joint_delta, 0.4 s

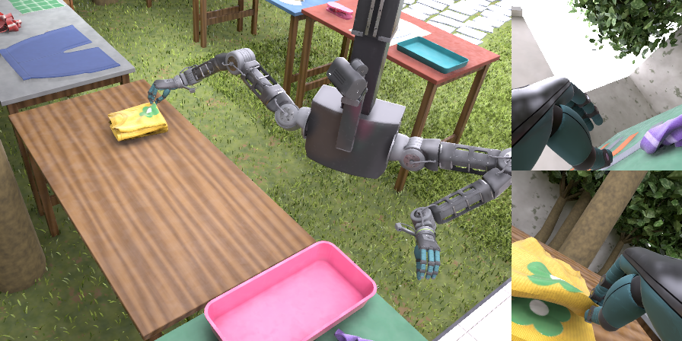R joints 40 125 -129 64 85 56 57, -27 -943 91, 39 -41 -82, 56 -60 57, 2, tips 16 35 125, 21 53 126, 7 53 127, -12 47 122. L joints 3 106 -27 142 -24 -68 121, 502 382 157, 80 19 -56, -55 -14 -83, 36, tips 15 -21 125, 21 -72 125, 4 -72 125, -12 -72 122. Torso joints 173. Base. Camera 1626 243 1335, -72 -28 -63, -41 91 6

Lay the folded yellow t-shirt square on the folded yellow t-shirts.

R493501490503494493509498t505544475i497471485m498485492r500500500 L500500500500500500500501t500500500i500500500m500500500r500501500 B500500500
